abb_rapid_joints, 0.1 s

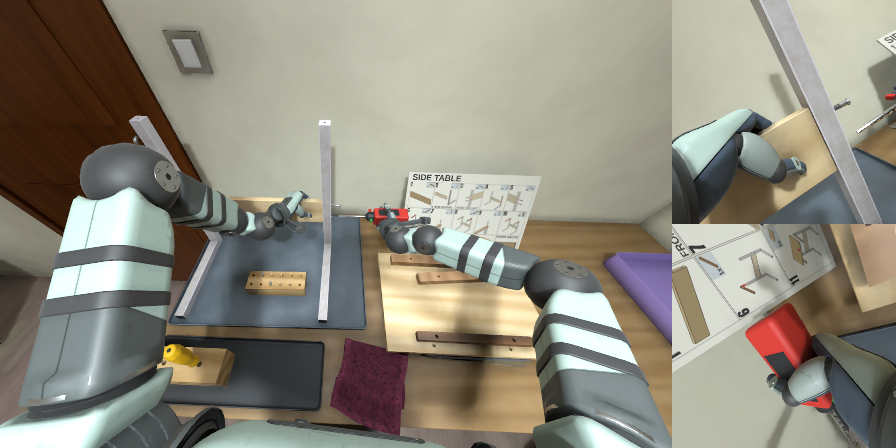R joints 82 31 79 90 19 46 109, 699 -88 174, 97 18 13, 14 -2 -99, 6, tips 16 28 100, 17 51 102, 3 43 101, -11 51 101. L joints 122 13 1 99 -35 37 -17, 655 151 194, 44 -46 -77, -87 -2 -49, 13, tips 11 -14 104, 17 -42 103, 4 -38 103, -10 -37 100. Torso joints 707. Base. Head 6 48. Camera 158 26 698, 65 6 -76, 10 -100 1
T_ROB_R: MoveAbsJ [82.2,31.3,78.5,89.8,18.7,45.7,109.1], vmax, fine, tool0;
T_ROB_R: g_MoveTo 6.5;
T_ROB_R: Set_thumb [15.6,27.8,100.2];
T_ROB_R: Set_index [16.7,50.5,102.4];
T_ROB_R: Set_middle [3.4,43.3,101.0];
T_ROB_R: Set_ring [-10.7,50.9,101.0];
T_ROB_L: MoveAbsJ [122.2,12.8,1.2,99.1,-34.9,37.3,-17.1], vmax, fine, tool0;
T_ROB_L: g_MoveTo 12.9;
T_ROB_L: Set_thumb [11.5,-14.4,104.3];
T_ROB_L: Set_index [16.9,-42.0,103.0];
T_ROB_L: Set_middle [3.6,-37.9,103.3];
T_ROB_L: Set_ring [-10.0,-36.7,99.7];
Set_torso [706.6];
Set_base [0.0,0.0,0.0];
Set_head [5.5,47.8];

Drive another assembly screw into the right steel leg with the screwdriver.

T_ROB_R: MoveAbsJ [82.8,32.7,79.9,91.6,21.4,46.7,110.6], vmax, fine, tool0;
T_ROB_R: g_MoveTo 0.0;
T_ROB_R: Set_thumb [19.9,61.8,81.2];
T_ROB_R: Set_index [17.2,27.0,91.8];
T_ROB_R: Set_middle [3.7,38.7,98.8];
T_ROB_R: Set_ring [-10.3,47.3,99.9];
T_ROB_L: MoveAbsJ [122.8,12.4,2.2,99.0,-30.8,35.9,-13.9], vmax, fine, tool0;
T_ROB_L: g_MoveTo 0.0;
T_ROB_L: Set_thumb [13.2,-70.7,71.4];
T_ROB_L: Set_index [15.8,-19.6,89.7];
T_ROB_L: Set_middle [4.7,-27.8,96.7];
T_ROB_L: Set_ring [-9.1,-35.1,99.3];
Set_base [-0.1,0.0,0.0];
